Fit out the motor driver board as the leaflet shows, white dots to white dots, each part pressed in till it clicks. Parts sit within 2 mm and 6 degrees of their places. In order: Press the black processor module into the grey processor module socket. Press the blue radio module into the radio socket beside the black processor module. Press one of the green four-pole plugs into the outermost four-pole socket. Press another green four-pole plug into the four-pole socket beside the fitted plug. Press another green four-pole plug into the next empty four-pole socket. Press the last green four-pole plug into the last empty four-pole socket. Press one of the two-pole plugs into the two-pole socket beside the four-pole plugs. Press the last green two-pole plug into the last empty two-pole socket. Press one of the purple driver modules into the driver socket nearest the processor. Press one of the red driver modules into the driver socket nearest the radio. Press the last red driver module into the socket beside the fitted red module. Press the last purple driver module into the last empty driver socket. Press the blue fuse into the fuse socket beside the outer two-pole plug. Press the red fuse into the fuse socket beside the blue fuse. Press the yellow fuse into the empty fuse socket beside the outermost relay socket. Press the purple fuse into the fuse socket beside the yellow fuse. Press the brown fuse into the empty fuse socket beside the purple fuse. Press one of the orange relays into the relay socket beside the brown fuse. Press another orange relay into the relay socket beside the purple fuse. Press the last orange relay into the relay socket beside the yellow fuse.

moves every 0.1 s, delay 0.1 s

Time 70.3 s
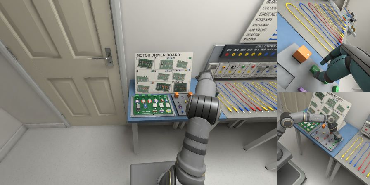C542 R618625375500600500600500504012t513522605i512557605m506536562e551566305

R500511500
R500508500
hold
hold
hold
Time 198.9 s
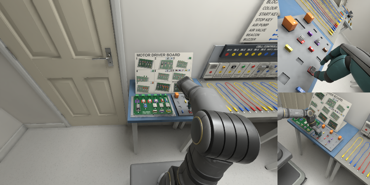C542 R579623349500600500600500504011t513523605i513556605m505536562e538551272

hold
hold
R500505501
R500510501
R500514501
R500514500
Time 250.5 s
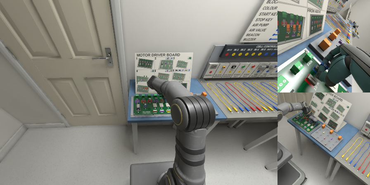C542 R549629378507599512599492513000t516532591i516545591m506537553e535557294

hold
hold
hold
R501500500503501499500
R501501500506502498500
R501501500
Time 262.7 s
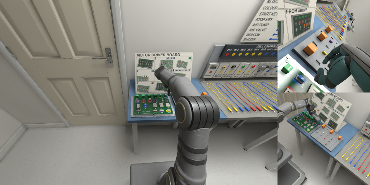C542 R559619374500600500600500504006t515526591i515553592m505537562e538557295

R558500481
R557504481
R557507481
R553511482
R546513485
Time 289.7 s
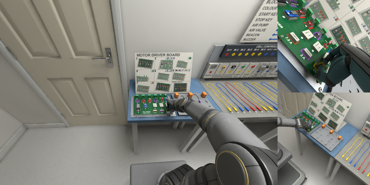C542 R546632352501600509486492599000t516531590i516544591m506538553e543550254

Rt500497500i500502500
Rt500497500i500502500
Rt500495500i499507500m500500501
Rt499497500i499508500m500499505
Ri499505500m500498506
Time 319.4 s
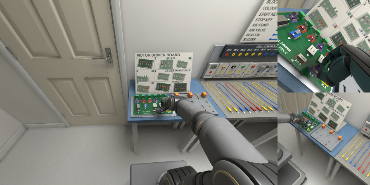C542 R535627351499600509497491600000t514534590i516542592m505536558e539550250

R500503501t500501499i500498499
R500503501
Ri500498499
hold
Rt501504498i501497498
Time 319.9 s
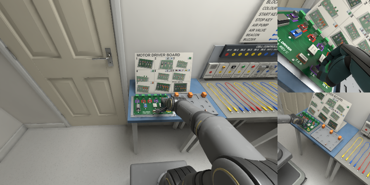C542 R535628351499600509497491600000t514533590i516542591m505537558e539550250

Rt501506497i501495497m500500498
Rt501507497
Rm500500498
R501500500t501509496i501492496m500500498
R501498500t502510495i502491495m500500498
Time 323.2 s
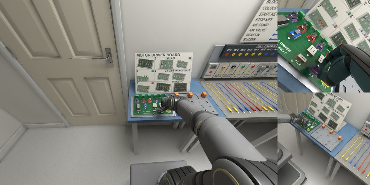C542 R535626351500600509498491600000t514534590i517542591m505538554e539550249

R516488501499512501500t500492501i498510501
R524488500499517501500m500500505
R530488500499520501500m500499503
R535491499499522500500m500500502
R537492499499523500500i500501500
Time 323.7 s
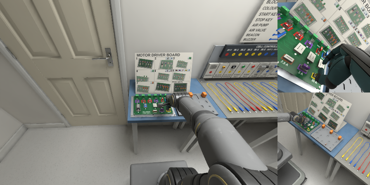C542 R542622351500600508515492599005t514527591i515552591m506537562e536551248

R537494500499523501500
R537495500499523501500
R537497500499523501500
R538497499499524500500
R538498500499524500500
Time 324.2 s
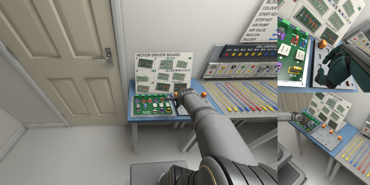C542 R557619351501600506547494588007t514526591i515553591m506537562e533550250

R538498500499524501500
R538500500499523501500
R538500499499523501500
R538501499499523500500
R538501500499523500500
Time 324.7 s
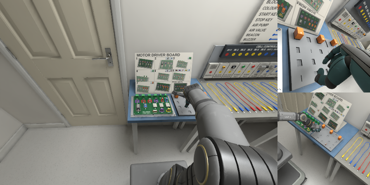C542 R573619351501600504574496567007t514526591i515553591m506537562e534550257

R538502500499523500500
R537502500499523501500
R537503499499523501500
R537505499499523501500
R537507499499523500500
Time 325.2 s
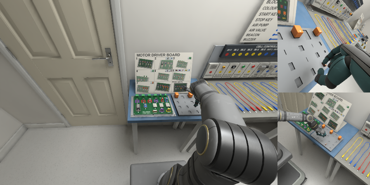C542 R589619350501600502592498539007t514526591i515553591m506537562e539550266

R536509500498523500500
R530512500499521500500
R523514500499518500500
R514515500500512500500
R507514500
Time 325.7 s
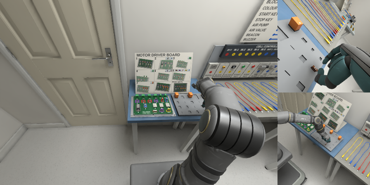C542 R604622354500600501600500509007t514526591i515553591m506537562e547552280

R502510500
R500506500
hold
hold
hold
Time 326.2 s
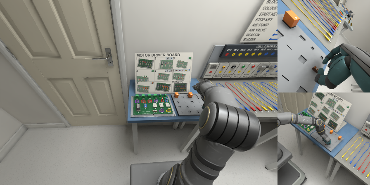C542 R606626354500600501600500503007t514526591i515553591m506537562e549553283

R500505501
R500510501499499501500
R500514500
R500514500
R500511500
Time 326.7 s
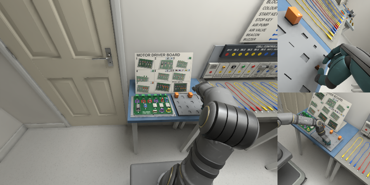C542 R606630354499600500600501504007t514526591i515553591m506537562e549553284

R500508500
hold
hold
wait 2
Rt500505500i500495500
hold
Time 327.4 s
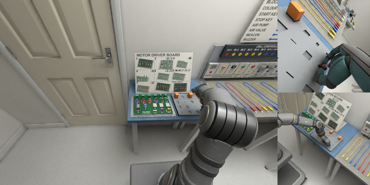C542 R606632354499600500600501504007t514526591i515553591m506537562e550554285

hold
Rt500503500i500495500
Rt500502500i500495500
Rt500503500
Rt500500499i500499499
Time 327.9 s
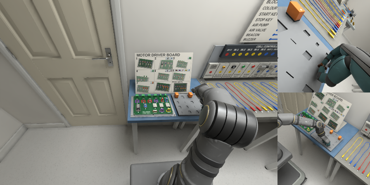C542 R606632354499600500600501504000t514531591i515547592m506537562e550554285

Rt501502497i501497497m500500498
Rt501505496i501495496m500500497
hold
Ri501495498m500500497
hold
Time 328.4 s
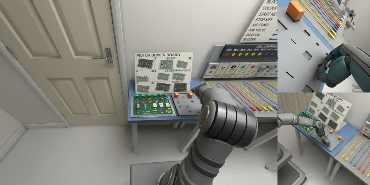C542 R606632354499600500600501504000t515532589i516545591m506537560e550554285

R500500501m500500497
Rt501505498
Ri501495497m500500497
hold
R500499500
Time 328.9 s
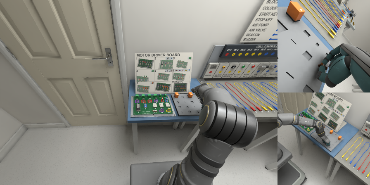C542 R606632354499600500600501504000t515532589i516545591m506537556e550554285

R500495500m500500498
R500489500
R497480500500496500500
R493474501501492499500
R482473500501486499500
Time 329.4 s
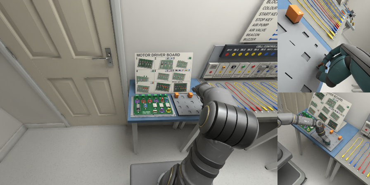C542 R606629354499600500600501505000t515532589i516545591m506537553e549553283

R471476501501481499500
R462481501500477500500
R458486501500476500500
R457490501500476500500
R455493501501476499500
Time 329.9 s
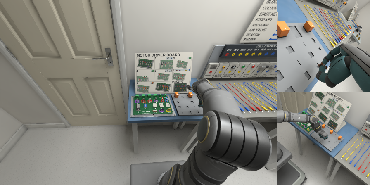C542 R592621350501600501595499531000t515532589i516545591m506537553e541551269

R455495501501476499500
R455496500501476500500
R455497501501475500500
R456498501501475500500
R455500501501476499500
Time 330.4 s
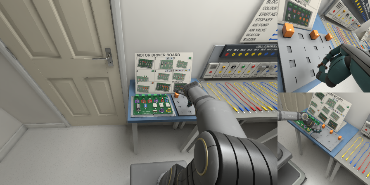C542 R573619350501600503579497562000t515532589i516545591m506537553e534550258

R456501501500476499500e491502482
R455502501500476500500
R456502501500476500500
R455502501501476500500
R456504501501476500500
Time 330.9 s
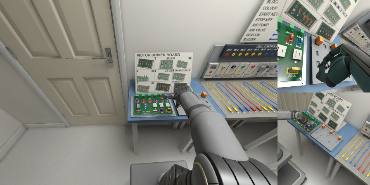C542 R554619350502600504552496585000t515532589i516545591m506537553e531550251

R456505501501476500500
R456506501501476500500
R456508501501476500500
R458510501501476500500
R463512501500478500500
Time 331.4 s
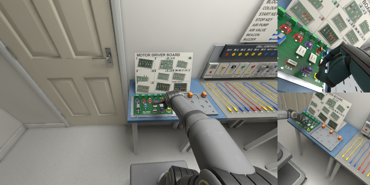C542 R536621350501600506520494598000t515532589i516545591m506537553e533551247

R470515501500481500500
R481515501500487500500
R491514501
R497509501
R500505500500499500500t501504499i501494496m500501499
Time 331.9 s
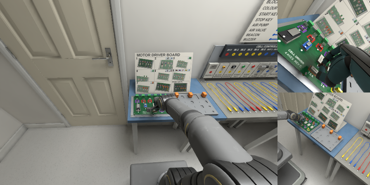C542 R524627351500600507495493600000t515532589i516545591m506537553e536550250

hold
hold
hold
R501501501502505500500
R501502502503510500500
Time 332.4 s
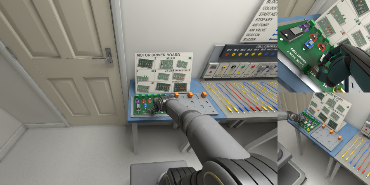C542 R524628351500600507494493600000t515532590i517545591m506538552e536550251

R501504501503510500500
R501505501
R501506501
hold
R500503501
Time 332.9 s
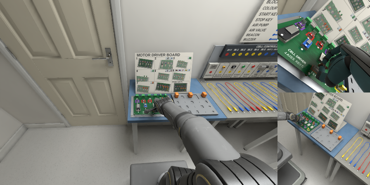C542 R524629351501600510504490599000t515532590i517545591m506538552e533550251

hold
hold
hold
Rt501507497i500493496m500500501
R501501500500500499500t503514492i502487491m500499502
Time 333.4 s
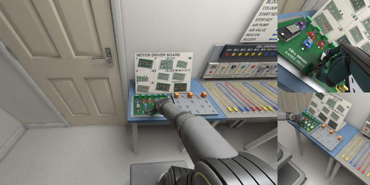C542 R524630351501600510504490599000t515531590i517545591m506538552e532550251

R501503500t504521486i504481485
R501505500500500498500t504522485m499500500
R501506500500500498500m500501499
R501508500500500497500
R501509500
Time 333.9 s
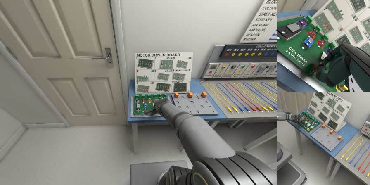C542 R524631351504599511503489599000t515532590i516545591m505538553e531550251

R501510500
R500511500
R501511500
R501508500
hold
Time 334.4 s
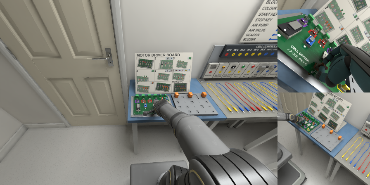C542 R524632351505599511503489599000t515532590i516545591m506538553e531550252

hold
hold
R501504500
R501502500t503517489i504484489
R501500500t501506497i501494497
Rt500499500i500501500
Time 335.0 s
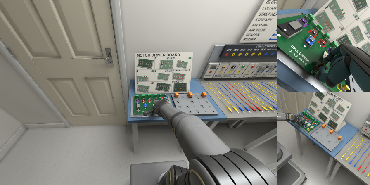C542 R524632351505599511503489599000t515532590i516545591m506538553e531550252

R501500500t500498500
Rt500497500i500502500
Rt500497500i500503500
Rt500496500i499504500
Rt500498500
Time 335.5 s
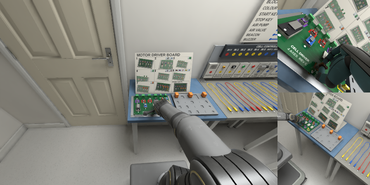C542 R524632351505599510503490599002t515529590i516548591m506538553e531550252

Ri499504500m500499504
R501497501t500499500m500498506
R501493501t500499501m500498506
R501484500i500501501m500500505
R500473500m500500504
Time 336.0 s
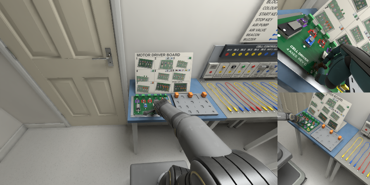C542 R524631351505599510503490599005t514527590i515552591m506536558e531550251

R508467506
R520468516
R532477525
R536489528
R532498525
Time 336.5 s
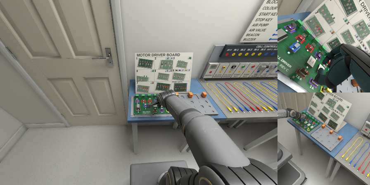C542 R529620355505599510503490599006t514526591i515553592m506536562e534550250

R524502518
R515502511
hold
hold
R501500501
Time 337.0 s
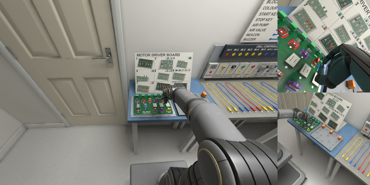C542 R539620362505599510503490599006t514526591i515553592m506536562e536550257

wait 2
Rt500499501i500501502m499500501
Rt500493507i499509508m499501510
Rt500481513i500522513m498513529
Rt500473512i504531510m498532539
Rt499473506i504525504m501549532
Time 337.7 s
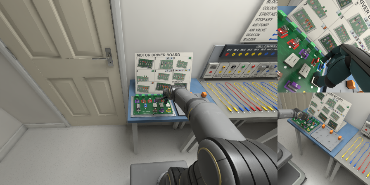C542 R539620362505599510503490599027t514515601i514568603m504540581e536550257

Rt499481501i505512500m501538517
Rt499489499i503506499m502524503
Rm501511499
Rt499498499
hold
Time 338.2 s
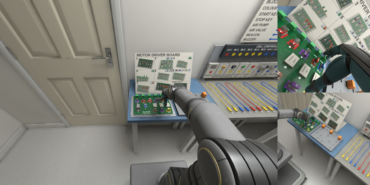C542 R539620362505599510503490599081t513490604i520589604m505587605e536550257

R501498501t500505501i500492501m500493500
R503495503499500500500t500510501i500488501m500488500
R509492508499499500500t500515501i500488500m500488500
R518490515498498501500t500514500i500489500m500488500
R529490523497498502500t500512500i500488500m500488500
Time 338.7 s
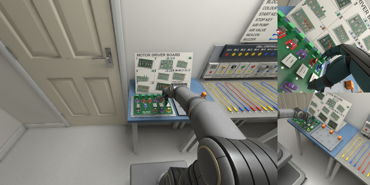C542 R540618363505599510503490599063t513502605i520576605m505577605e536550258

R539491531496498502500t500511500i500489500m500488500
R545495535495497502500t500512500i500495500m500496500
R548499537495497502500t500502500m500499500
R544504535496497502500t500503500i500497500m500497500
R538509530497498502500t501516496i499489498m500489497
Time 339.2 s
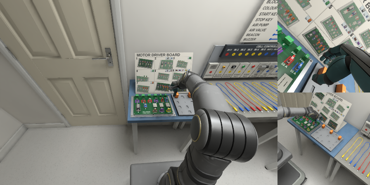C542 R558614380502600503499497600039t513515605i520566605m505567605e540550277

R527513522498498501500t500501500i500498500m500498500
R516514512499499501500m500501500
R507512505
hold
Rt500498500
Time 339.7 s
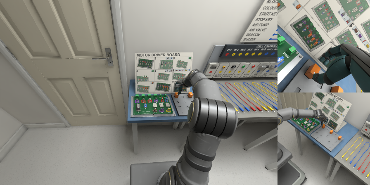C542 R567619387500600500497500600035t513516604i520563605m505564605e544555289

hold
hold
R500505500
R500510499
R500514499
R500514500
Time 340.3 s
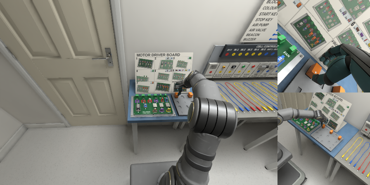C542 R567622386500600500497500600036t513515604i520563605m505564605e545555290

R500512500
R500508500
R500504500
hold
hold
